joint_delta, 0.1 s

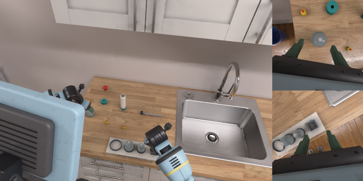R joints 81 59 -49 116 -113 100 56, 491 -331 131, 32 -5 -95, -17 -98 -1, 51. L joints 94 23 -71 74 -120 81 37, 657 141 74, 38 -6 -92, -17 -98 0, 78. Torso joints 467. Base. Camera -45 -360 1040, 69 19 -70, 29 -96 2

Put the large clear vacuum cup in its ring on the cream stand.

L482480490460484466489500
